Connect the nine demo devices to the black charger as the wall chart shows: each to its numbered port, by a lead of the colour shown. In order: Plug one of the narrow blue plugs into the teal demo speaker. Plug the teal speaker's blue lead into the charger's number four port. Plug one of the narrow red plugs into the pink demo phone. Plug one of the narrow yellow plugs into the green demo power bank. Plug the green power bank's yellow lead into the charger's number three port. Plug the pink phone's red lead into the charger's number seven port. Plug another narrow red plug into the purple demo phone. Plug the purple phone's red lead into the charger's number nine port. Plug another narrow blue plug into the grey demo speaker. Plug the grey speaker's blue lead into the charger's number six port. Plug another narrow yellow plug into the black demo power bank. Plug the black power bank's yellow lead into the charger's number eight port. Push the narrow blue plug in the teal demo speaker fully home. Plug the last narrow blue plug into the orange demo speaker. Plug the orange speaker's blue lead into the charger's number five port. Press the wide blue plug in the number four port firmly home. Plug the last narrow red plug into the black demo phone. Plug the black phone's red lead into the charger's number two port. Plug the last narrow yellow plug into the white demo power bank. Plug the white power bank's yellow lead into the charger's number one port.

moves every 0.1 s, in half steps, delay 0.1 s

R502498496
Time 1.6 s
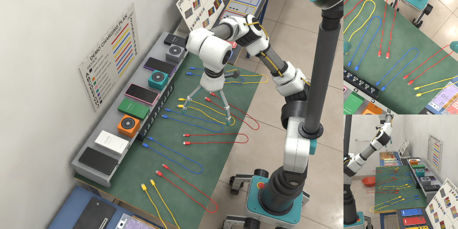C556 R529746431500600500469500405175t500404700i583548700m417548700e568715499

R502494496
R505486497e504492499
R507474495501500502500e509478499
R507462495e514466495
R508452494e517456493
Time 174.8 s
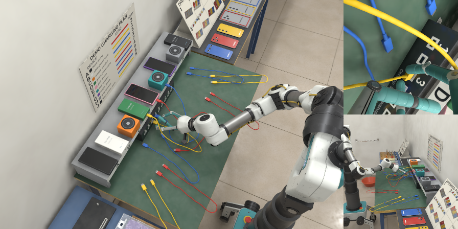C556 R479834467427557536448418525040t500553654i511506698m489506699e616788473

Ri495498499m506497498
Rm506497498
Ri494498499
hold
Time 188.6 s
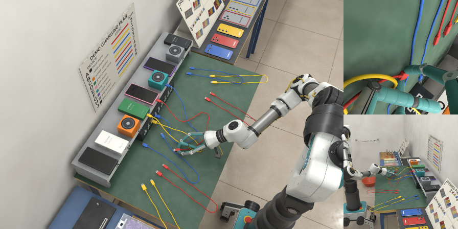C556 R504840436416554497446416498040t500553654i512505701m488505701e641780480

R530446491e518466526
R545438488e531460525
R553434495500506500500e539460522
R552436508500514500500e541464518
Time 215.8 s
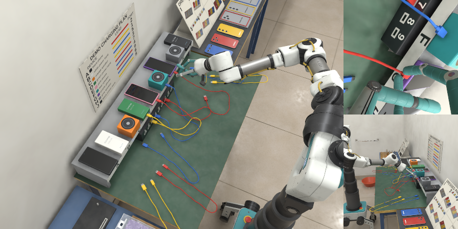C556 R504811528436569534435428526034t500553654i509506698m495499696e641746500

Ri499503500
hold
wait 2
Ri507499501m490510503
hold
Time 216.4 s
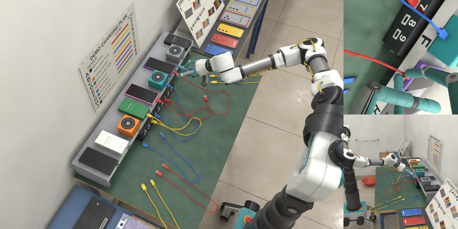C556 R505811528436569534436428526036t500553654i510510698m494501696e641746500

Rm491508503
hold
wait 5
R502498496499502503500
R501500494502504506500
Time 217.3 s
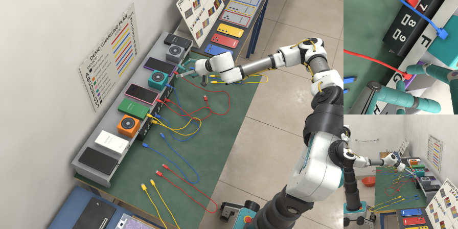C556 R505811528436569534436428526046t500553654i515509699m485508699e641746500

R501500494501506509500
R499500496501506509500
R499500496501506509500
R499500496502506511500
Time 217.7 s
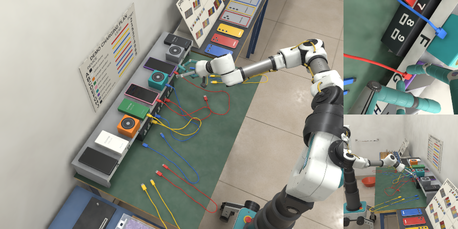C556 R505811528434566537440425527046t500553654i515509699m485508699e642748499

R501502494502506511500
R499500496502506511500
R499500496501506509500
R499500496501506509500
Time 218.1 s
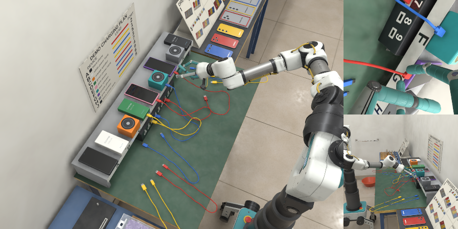C556 R505812528432562540445421529046t500553654i515509699m485508699e643750498

R499502496501504509500
R501502494501504509500
R501502494
hold
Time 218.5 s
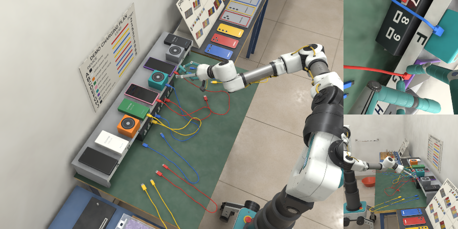C556 R504812527430558542450419530046t500553654i515509699m485508699e644753497

R501498497
hold
hold
Ri494496499m506497499
hold
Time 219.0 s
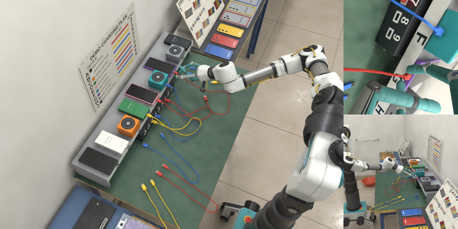C556 R504813527430558542451418530044t500553654i513508699m486508699e644753497

Rm506497498
Ri494497498m506497498
Ri494497498m506497498
Ri494497498
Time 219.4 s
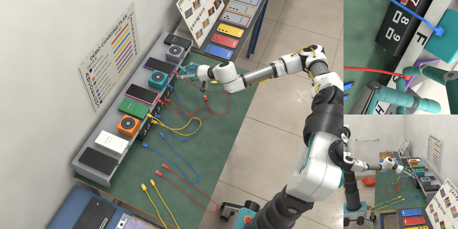C556 R504813527430558542451418530036t500553654i509505698m491505698e644753497

Ri493497498m507497498
Ri492497497m508498498
Rm509499497
Ri492498497m509500497
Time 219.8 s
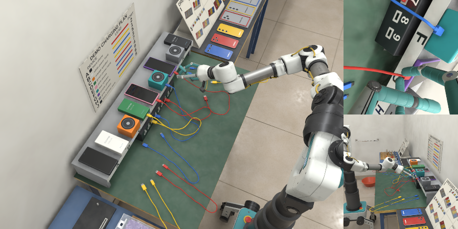C556 R504813527430558542451418530035t500553654i508504698m491504698e644753497

Rm510501497
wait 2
R501496497i489495497
R502496499501496502500i488494496
R503496501i487494495
R504496502500494500500i486495494
R502496503i486495494
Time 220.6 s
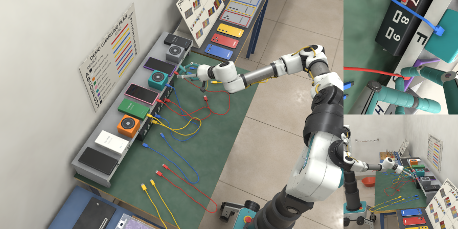C556 R504813528429557542451418529035t500553654i506503698m490504698e645752497

R501496502500494500500i486496494
R503496501
R503496501500494500500
R503496501500494500500
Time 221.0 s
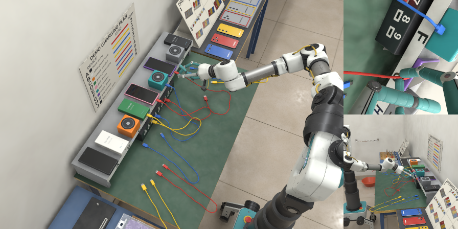C556 R505812529428557540450418528034t500553654i504502697m489504699e645751497

R503496501500494500500
R503496501
R503494501503494501500
R501494502
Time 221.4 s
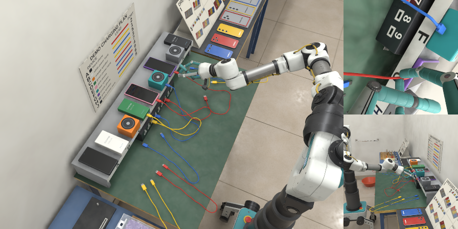C556 R505812529427557537449418527034t500553654i503502697m489504699e646750497

R499494503500496500500
R494494502
R489492502500498500500
hold
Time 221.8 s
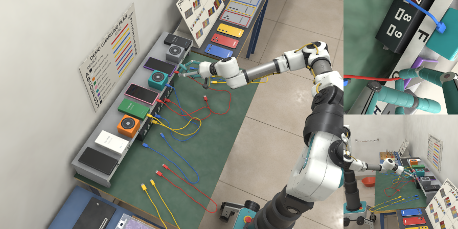C556 R505812530426557536449418525032t500553654i502500696m488503698e646749498

hold
Ri497502501
Ri495503501
Ri494505501
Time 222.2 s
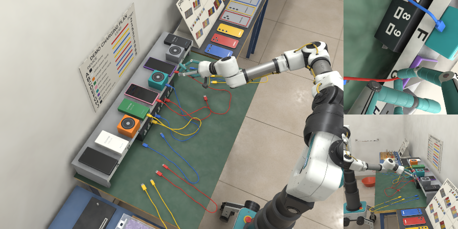C556 R504812530426557536448418525032t500553654i502499696m488502698e646749498

Ri492506500
R496498498i491507500
R502498499i491507499
R509498499
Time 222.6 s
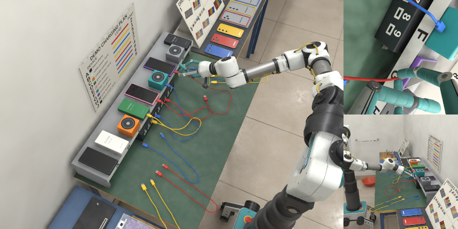C556 R504812530426557536448418525032t500553654i501499697m487503699e646749498

R513498501
R514498500
Ri491502498
Ri492500497m511496496
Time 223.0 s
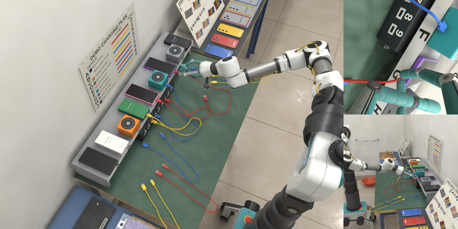C556 R506812530426557536448418525035t500553654i503504699m490508699e648748498

Ri493499497m510496496
Ri494499497m509497497
hold
R503498498i507504500m495503500
Ri505503499m492503500
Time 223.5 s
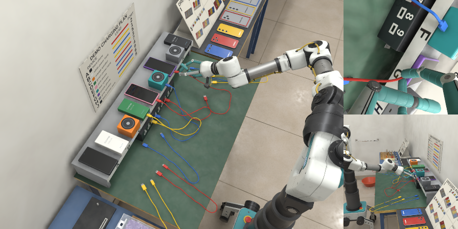C556 R506812530426557536448418525037t500553654i505505699m491509699e648748498

Ri505503498m492502499
Ri508504500m496501500
Ri506502501m500499500
Ri504500502m502498501
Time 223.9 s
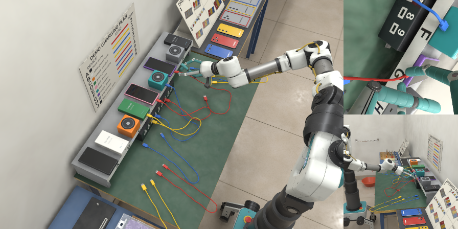C556 R507812530426557536448418525048t500553654i514510698m483511699e648748498

hold
hold
Rm500499500
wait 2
R500496500500496500500
R500496500500494500500
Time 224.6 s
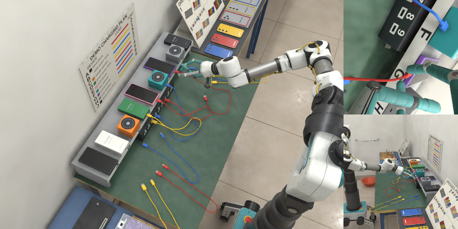C556 R507812530426557536448418525046t500553654i515509699m485509699e648748498

R499496503500492500500
R499496503500492500500
R499496503500492500500
R498498501500492500500
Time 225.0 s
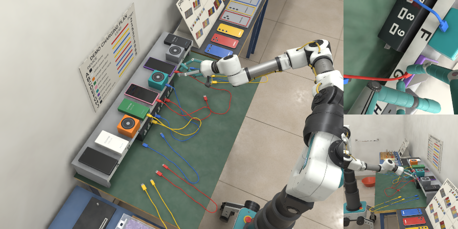C556 R506812531425557532447418522046t500553654i515509699m485509699e648746498

R499498498500494500500
hold
hold
hold
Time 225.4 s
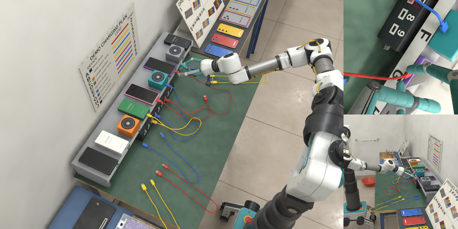C556 R506812531424557530446418521046t500553654i515509699m485509699e648746498

Ri494496499m506497499
hold
Ri494497498m506497498
Ri494497498m506496498
Ri495497499m505497499
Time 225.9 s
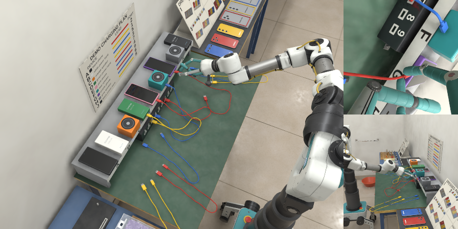C556 R506812531424557530446418521037t500553654i509505698m491505698e648746498

Rm505497499
Ri494498499m506498499
Ri492499498m507498498
Ri491500497m508498497
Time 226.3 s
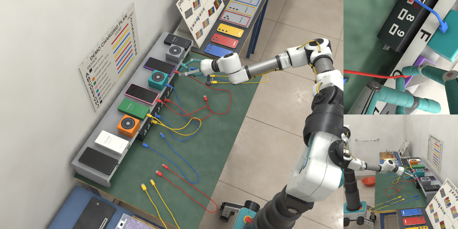C556 R506812531424557530447418521035t500553654i509503699m492503698e648746498

Ri490501497m509499497
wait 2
Rm512494496
R499498496500504500500m513494495
Rm514494494
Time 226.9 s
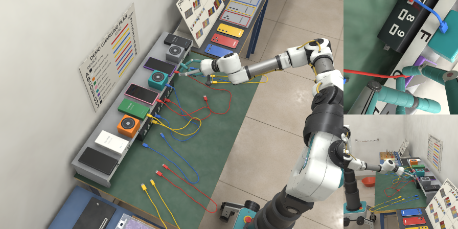C556 R506812531424557530447418521034t500553654i510504699m494503698e648746498

R500498493500506500500m514495494
R500496493m514495494
R500496493501506502500m514496494
R500498493e496502501
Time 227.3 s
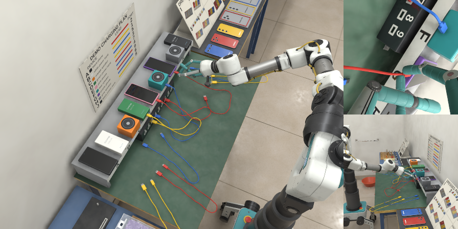C556 R505812530425557532447418523034t500553654i511504699m496502697e648747498

R500498493500506500500
hold
R499496496500506500500
R497496495
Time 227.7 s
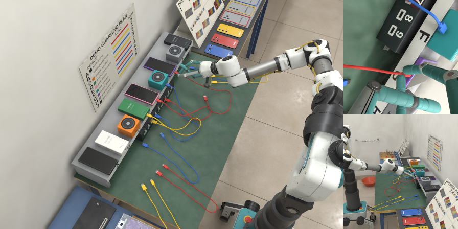C556 R505812530425557534448418524034t500553654i511504699m497502697e647747498

R495494496
R490494500
R489492502500502500500
R489494502
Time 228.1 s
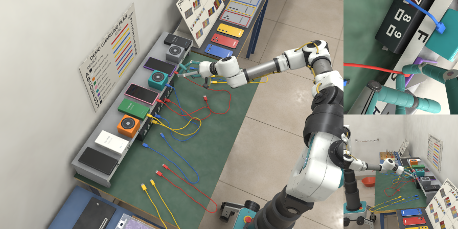C556 R504812530426557535448418525032t500553654i512502698m498500696e646748498

hold
Rm503502500
Rm505504501
Rm507506501
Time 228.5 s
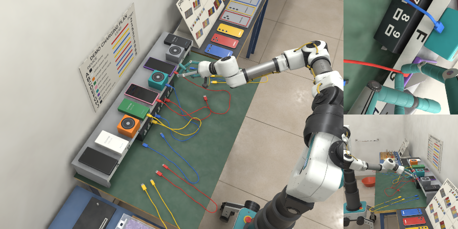C556 R504812530426557535448418525033t500553654i511501698m497498696e645748498

Rm509507501
hold
R497498502i486503496m506505500
R501498502
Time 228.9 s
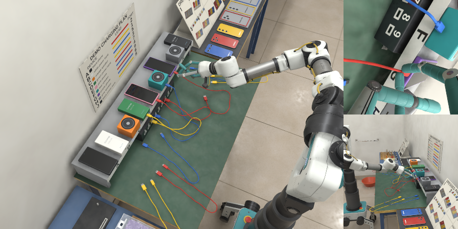C556 R504812530426558535448418525033t500553654i513501699m499498697e646748498

R502500503
R502498506
R498498508
R494496509
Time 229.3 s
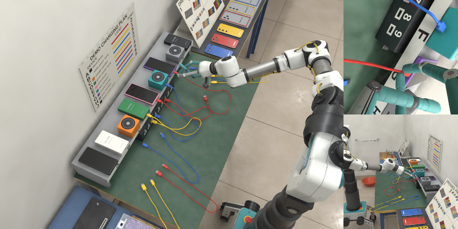C556 R505812530426557535448418525032t500553654i513502699m499500697e646748498

R491494508
hold
hold
hold
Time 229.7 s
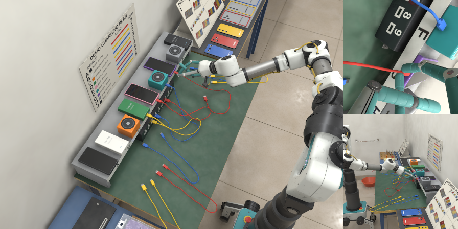C556 R504812531426558535448418525033t500553654i513501698m498499697e646748498

hold
R493494505
R491494508
R488492508
R487492509
hold
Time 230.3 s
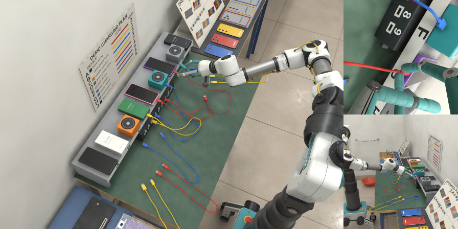C556 R504812531426558535448418525034t500553654i513499698m498497697e645748498

Ri491504498m505506500
Ri491505499
Rm504507501
Rm503508501
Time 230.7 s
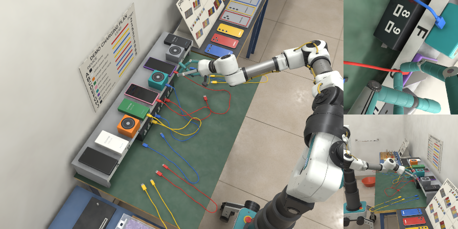C556 R504811532426558535448418525035t500553654i514497697m499496696e645748498

hold
R494498502i493505500m502508502
R499502496
R504504488
R508506483
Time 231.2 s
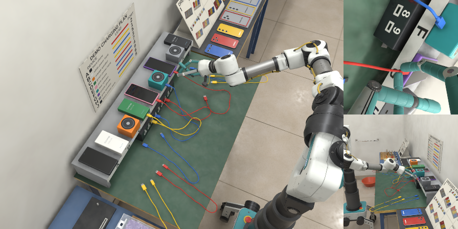C556 R504812531426558535448418525034t500553654i514500698m499498697e646748498

R508504483
Ri494499498m506501499
Ri497499499
Ri498500500
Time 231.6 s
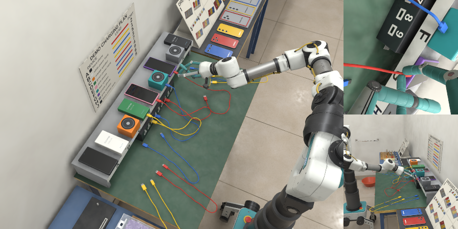C556 R505813530426557535448418525033t500553654i510504698m496503699e646748498

hold
Ri497501500
Ri507504499m494503499
Ri506503498
